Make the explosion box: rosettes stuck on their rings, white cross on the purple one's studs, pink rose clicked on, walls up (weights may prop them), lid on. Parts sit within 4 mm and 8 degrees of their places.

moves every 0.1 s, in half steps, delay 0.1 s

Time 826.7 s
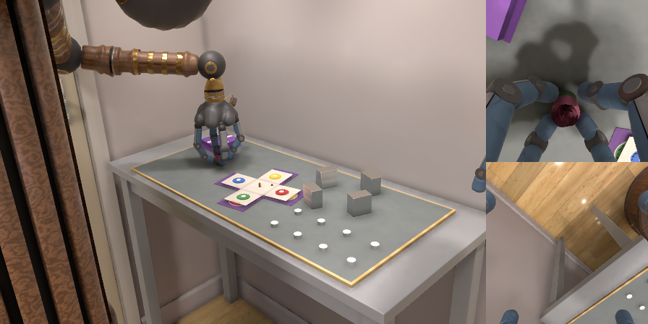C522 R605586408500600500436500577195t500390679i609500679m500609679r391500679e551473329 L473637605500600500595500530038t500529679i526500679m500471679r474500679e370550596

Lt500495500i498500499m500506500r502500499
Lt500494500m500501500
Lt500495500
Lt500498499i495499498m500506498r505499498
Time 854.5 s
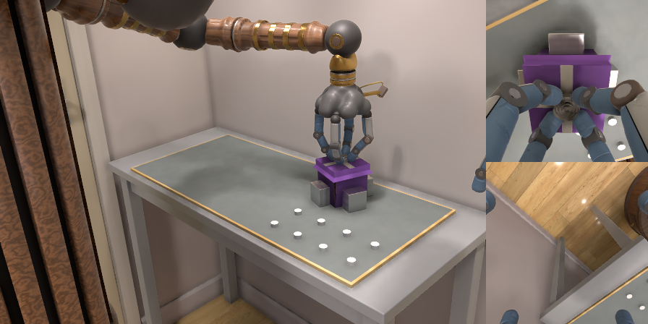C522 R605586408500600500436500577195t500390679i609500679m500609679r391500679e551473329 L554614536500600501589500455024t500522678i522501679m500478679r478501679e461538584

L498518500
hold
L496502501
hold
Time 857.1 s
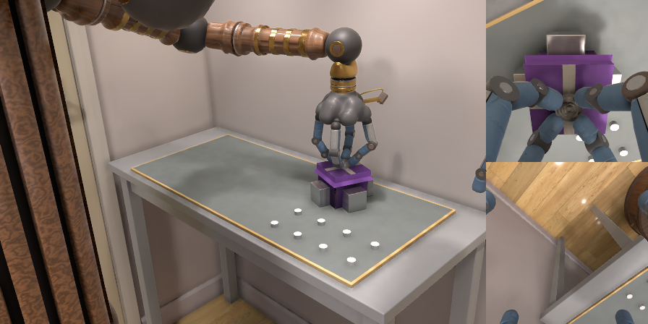C522 R605586408499600500436500577195t500390679i609500679m500609679r391500679e551473329 L554617535500600501589500455027t500526673i522501672m500479671r476500672e461540584

L498450502t500505502i510500503m500490503r492500503
L498438502i501500500m500499500r499500500
L498434500m500503499r502500499
L498438500e510478501
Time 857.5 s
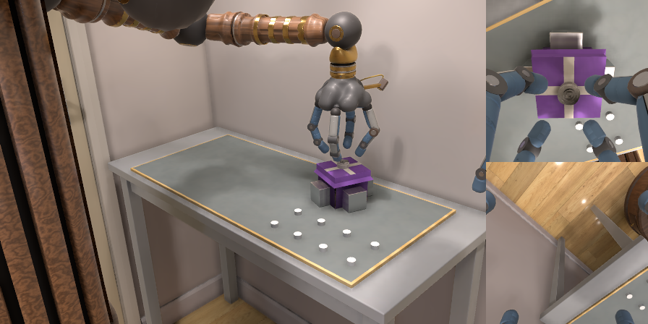C522 R605586408499600500436500577195t500390679i609500679m500609679r391500679e551473329 L554607536500600501589500455063t500541679i542500679m500458679r458500679e462535585

L496450499t500499500m500502500r501500500
L496464499i499500500r501500500
L498480502
hold
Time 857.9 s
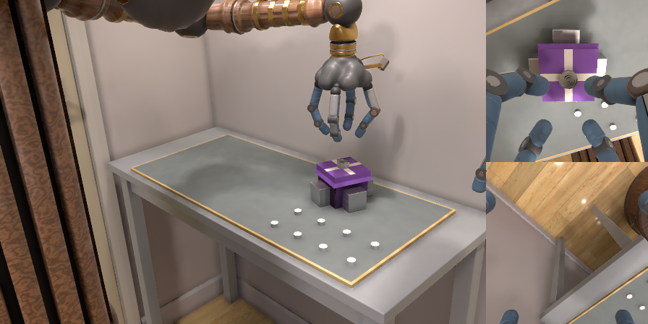C522 R605586408499600500436500577195t500390679i609500679m500609679r391500679e551473329 L554596536500600501589500455060t500540679i540500678m500460679r460500679e462530587

hold
hold
hold
hold
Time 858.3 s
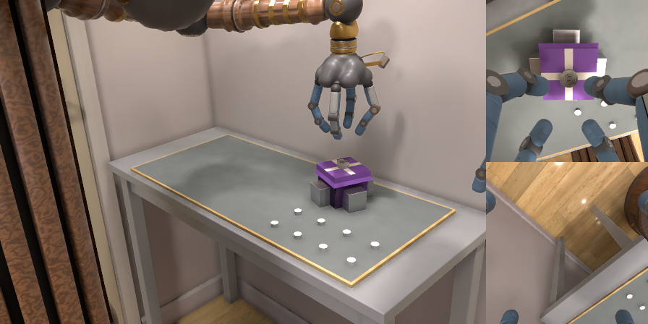C522 R605586408499600500436500577195t500390679i609500679m500609679r391500679e551473329 L554596536500600501589500455059t500539679i540500679m500460679r460500679e463530587

L496498499
hold
hold
hold
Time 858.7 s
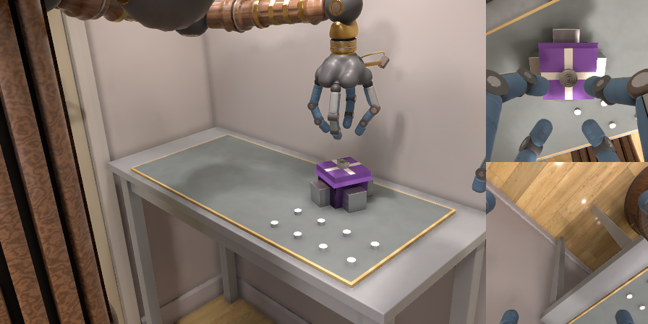C522 R605586408500600500436500577195t500390679i609500679m500609679r391500679e551473329 L554596535500600501589500455059t500539679i540500679m500460679r460500679e462530587

hold
hold
hold
hold
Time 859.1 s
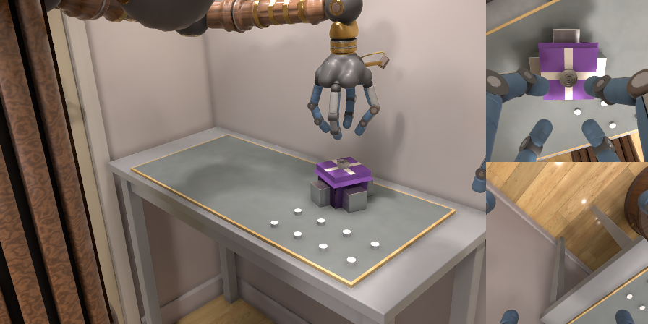C522 R605586408500600500436500577195t500390679i609500679m500609679r391500679e551473329 L554596536500600501589500455059t500539679i540500679m500460679r460500679e462530587

done
